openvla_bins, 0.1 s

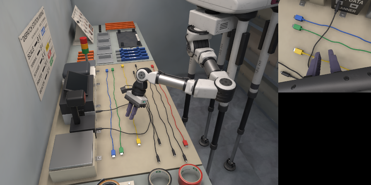R -47 117 1130, -32 91 28, -65 -42 63, 20. Base. Camera 1649, -2 -82 -57

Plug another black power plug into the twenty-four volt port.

139 134 118 128 115 120 47 128 128 128
